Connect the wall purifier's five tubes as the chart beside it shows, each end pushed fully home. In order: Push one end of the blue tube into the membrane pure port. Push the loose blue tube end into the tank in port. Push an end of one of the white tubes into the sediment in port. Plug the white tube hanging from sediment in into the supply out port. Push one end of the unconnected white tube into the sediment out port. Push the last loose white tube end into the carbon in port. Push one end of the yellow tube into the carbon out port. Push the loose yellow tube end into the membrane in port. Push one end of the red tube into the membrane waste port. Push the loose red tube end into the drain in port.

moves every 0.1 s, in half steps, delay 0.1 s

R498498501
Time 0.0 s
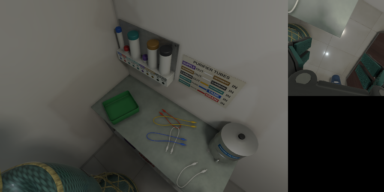C555 R576754221500600501583500444112e537583217

B500500504
B501500513
B503500526
R501500506 B505500539
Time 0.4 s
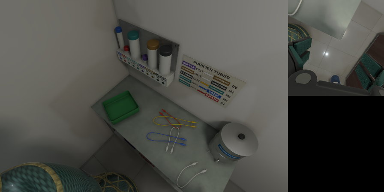C555 R576754229500600501585501447112e538583223

B505500551
B506500561
R496498502 B507500568
B508501573
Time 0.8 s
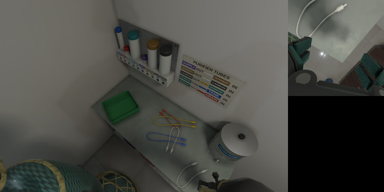C555 R576754266500600501593501462112e539583253

R497498503 B508501577
B508501577
R498498501 B508501574
B508500569
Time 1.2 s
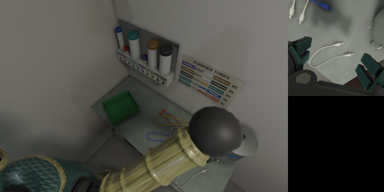C555 R565754312499600500599501485112e532583291

B507500562
R499498498 B506500553
R500498496 B505500543
B503500531
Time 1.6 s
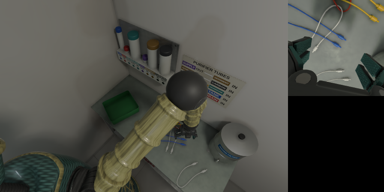C555 R551754343500600500600500501112e522583317

B502500517
R502498495
hold
hold
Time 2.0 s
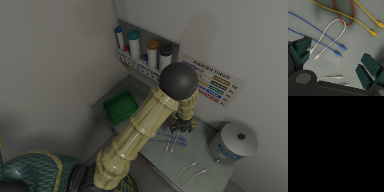C555 R549754348500600500600500504112e520583321

hold
hold
R497500499500504500460
R498502496500510500460
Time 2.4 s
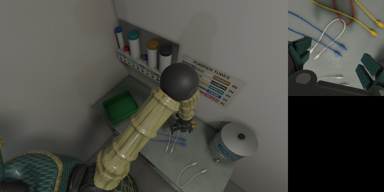C555 R549754348499600500600500503108e520583321

R499504494500518500460
R499508492502526499460
R499510492502532499460
R498510490500536500500
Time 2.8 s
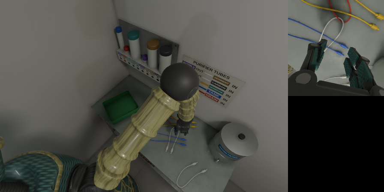C555 R549756346500600501599500484030e520584322

R499510487500538500500
R499510487502538499500
R498510490502538499500
R498512490500538500500
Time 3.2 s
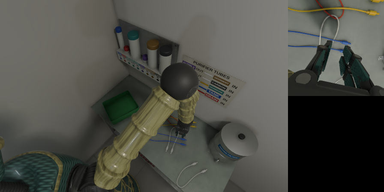C555 R549759344500600502590501457030e520585324

R498512490499538498500
R500510489501538497500
R499510487502538499500
R499510487500538500500
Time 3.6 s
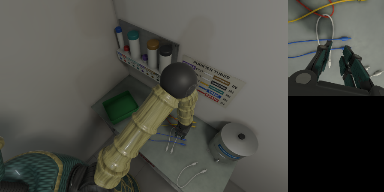C555 R549761342501600502575500433030e521587325

R500512489500538500500
R499512492501538497500
R498510490501538497500
R497510488500538500500
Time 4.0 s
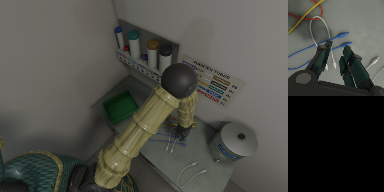C555 R549764340503600502552500415030e521589327

R497510488500538500500
R500510489501538497500
R500510489501538497500
R497512488500538500500
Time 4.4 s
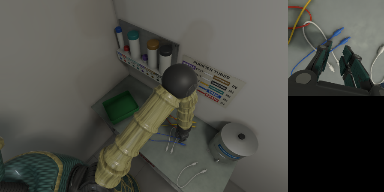C555 R549766337503600501526500403030e522591328

R497512488500538500500
R498510490499538498500
R500510489499538498500
R500510489500538500500
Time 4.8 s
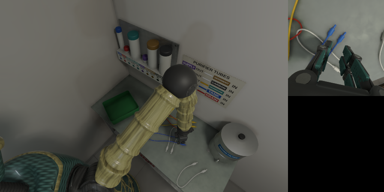C555 R548769335504600500497500400030e523593331

R498510490502534499500
R499508492501528497500
R499506494499520498500
R498502496500514500500
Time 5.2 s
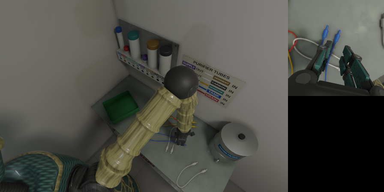C555 R549771333505600499476500403030e524595331

R497500499
hold
hold
R500508500
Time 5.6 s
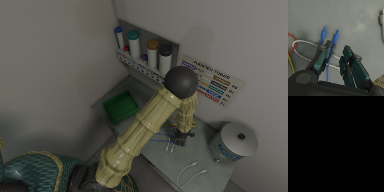C555 R548771333504600499473500404030e524595331

R499522503
R502540504500502500500
R502552505
R502552505500502500500
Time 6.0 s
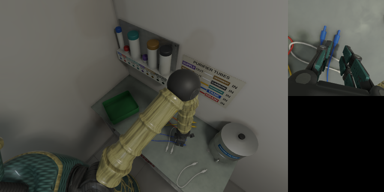C555 R549779334504600499472500404030e530603331

R502546505
R501534502
R498522501
R497510499499500498500
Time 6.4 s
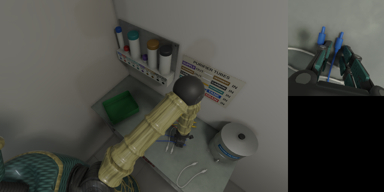C555 R550787335504600499472500404030e534610332

hold
hold
hold
R497506499498500501490
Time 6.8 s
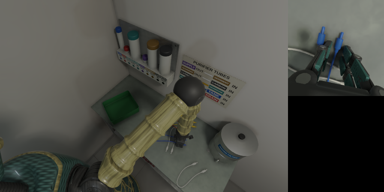C555 R549787335505600499471500404030e535610331

R497506499498500501490
R497504499498500501490
R498504496497500499480
hold
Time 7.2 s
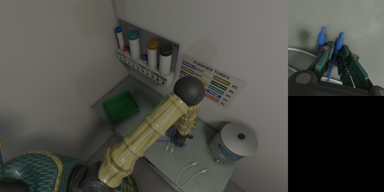C555 R549787335504600499471500404014e534610332

hold
hold
hold
R498498496
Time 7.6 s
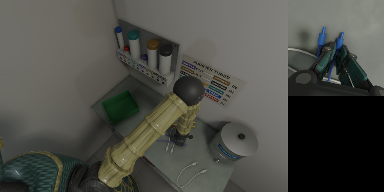C555 R549787335504600499471500404013e534610332

R497486497
R491466504500498500500
R479442516
R460434529500496500500
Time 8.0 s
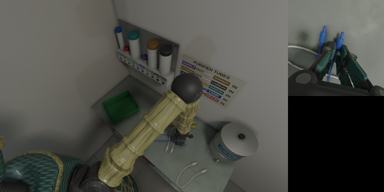C555 R548781336504600499472500404013e529604333

R435440546500492500500
R420448557499490498500
R418452558499490498500
R420452557500490500500
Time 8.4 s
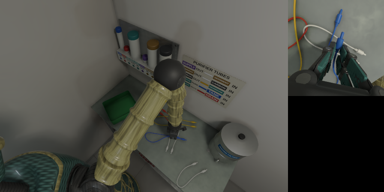C555 R532769347506600499479500402013e510593343

R421454559501490502500
R421454559501488502500
R418452558500488500500
R416450557500488500500
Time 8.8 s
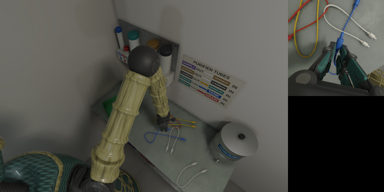C555 R515759359506600499487500401013e486584351

R418450558500486500500e362470530
R420452557500484500500
R420454557501484502500
R419452555501484502500
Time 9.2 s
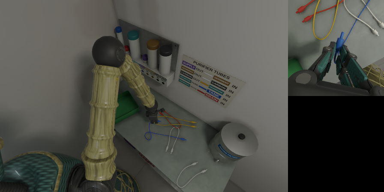C555 R497749371506600500498500400013e457578356

R419452555500484500500
R419452555500482500500
R418452556500480500500
R417452554500480500500
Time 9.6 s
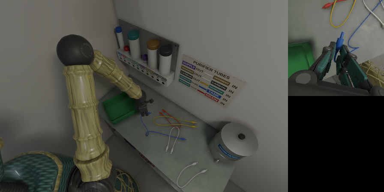C555 R479738383507600500511499401013e429574353

R417452554501478502500
R417452554501476502500
R419452553500476500500e439482461
R420452557500476500500e465476461
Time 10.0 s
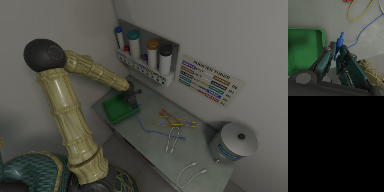C555 R461728394507600501528499404013e410571345

R425454564501474502500e496474467
R433456571501472502500e505480476
R441456580501472502500e512486488
R452460589501474502500e518496501
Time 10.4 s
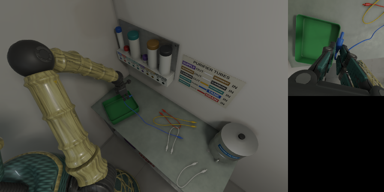C555 R447718409507600503547499412013e408567340

R464464597500474500500e517506514
R481470600500474500500e516516526
R494474605503476501500e521524537
R507480606503478501500
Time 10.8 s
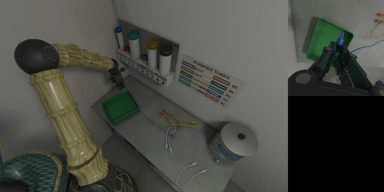C555 R441711431506600504563499422013e411571345

R518484606502480499500
R528488597502484499500
R529494586502488499500
R526496565503490501500
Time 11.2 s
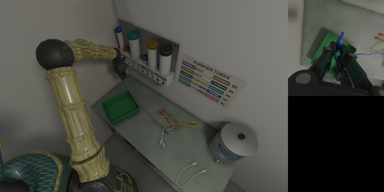C555 R446708452506600504572499430013e419579356

R517498543503492501500
R510498522502496499500
hold
hold
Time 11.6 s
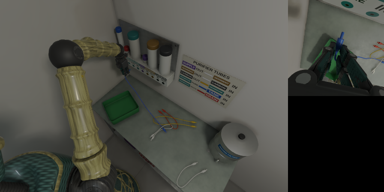C555 R449708458506600506574500433013e422582359

hold
R500500500
hold
hold
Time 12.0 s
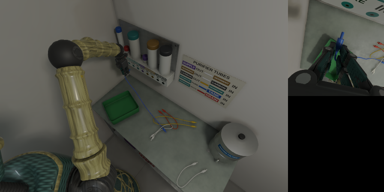C555 R449708458506600506574500433013e422582359

hold
R498498501
hold
R498500501
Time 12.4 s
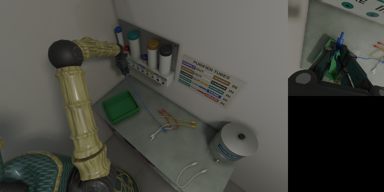C555 R449708458506600506574500433013e422582359

hold
hold
R503490492
R510480483
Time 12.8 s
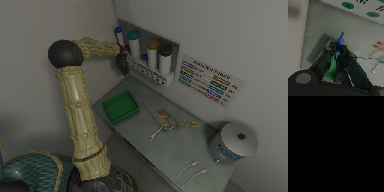C555 R449707458506600506574500433013e422581359

R519462470
R527446457
R534432448
R538424442
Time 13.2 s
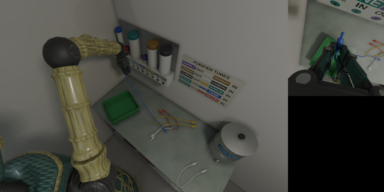C555 R454697450506600506574500433013e424572350

R541422438
R542422436
R543424435
R548426435
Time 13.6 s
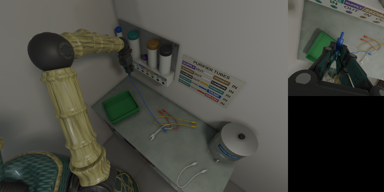C555 R464680436506600507574500433013e428560335

R550430434
R552432434
R553432433
R556434434
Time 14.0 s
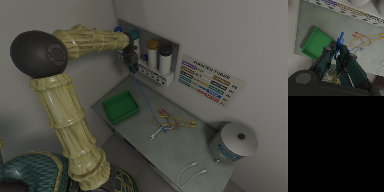C555 R475666422506600506574500433013e433551320

R556436434
R551434436
R529430452
R500430476
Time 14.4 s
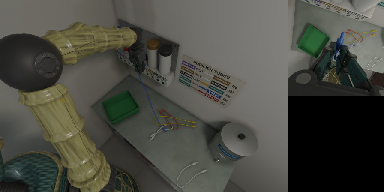C555 R485652410505600507574500433013e437545306

R460452518
R429480551
R423498563
R434500553
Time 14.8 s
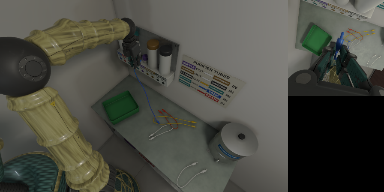C555 R473645417506600505574499433013e429546308

R456498535501500502500
R473498518
R488500507
R493500505
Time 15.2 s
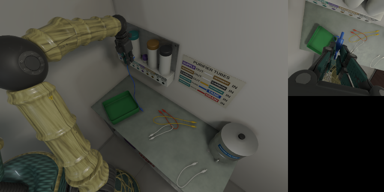C555 R466645422506600506574499433013e426548312

hold
hold
hold
R501500497
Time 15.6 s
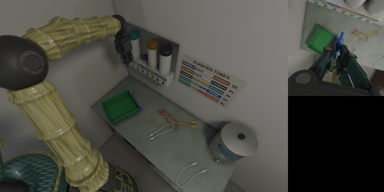C555 R466645422506600506574500433013e426548312

R502500499
hold
R502498499
R508494499
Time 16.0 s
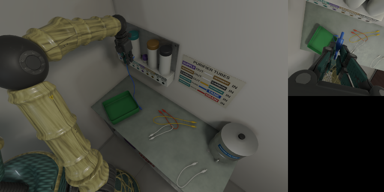C555 R466645422506600506574500433013e426548312

R522488499
R544476500
R566464501e534498503
R585458500e543498503
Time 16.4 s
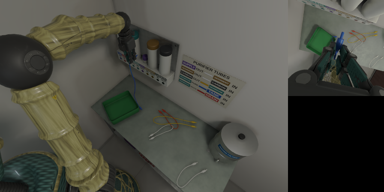C555 R475640423505600506574500433013e431547312

R595460497
R600476489
R598500479
R572540475
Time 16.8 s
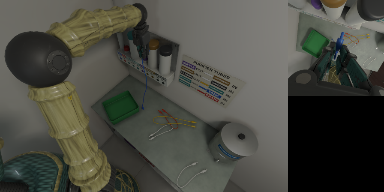C555 R496635421505600506574500433013e444547312

R540576476
R503596492
R476600510
R459600525
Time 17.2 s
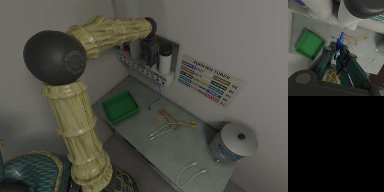C555 R500654419505600506574500433013e447549317

R453594532
R448588536
R442582541
R438576547
